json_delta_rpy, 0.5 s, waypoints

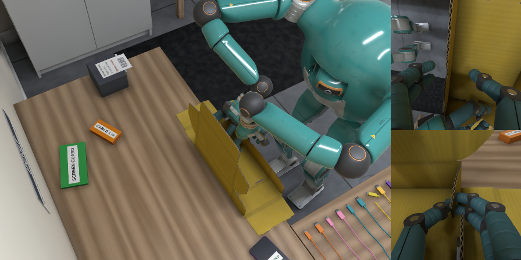R 547 -102 34, 83 -3 -55, -4 -100 -1, 0, tips 0 -10 145, 12 5 144, -12 3 146. L 484 6 58, -9 0 -100, 100 -4 -9, 53, tips 0 30 145, 12 -40 146, -12 -41 146. Base. Camera 1042 441 1199, -33 -43 -84, -81 59 2

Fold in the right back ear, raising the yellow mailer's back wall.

{"right": {"position": {"x": 0.6, "y": -0.9, "z": -10.9}, "rotation": {"roll": -0.7, "pitch": 0.2, "yaw": 0.1}, "thumb": {"thumb_x": 0.0, "thumb_y": 26.9, "thumb_z": -16.3}, "index": {"index_x": 0.0, "index_y": -19.3, "index_z": -8.7}, "middle": {"middle_x": 0.0, "middle_y": -18.8, "middle_z": -10.9}}, "left": {"position": {"x": -1.4, "y": 40.9, "z": 60.2}, "rotation": {"roll": -7.1, "pitch": 0.0, "yaw": -0.4}, "grip": 1.00, "thumb": {"thumb_x": 0.0, "thumb_y": 45.2, "thumb_z": 0.7}, "index": {"index_x": 0.0, "index_y": -33.9, "index_z": 0.6}, "middle": {"middle_x": 0.0, "middle_y": -33.0, "middle_z": 0.1}}}
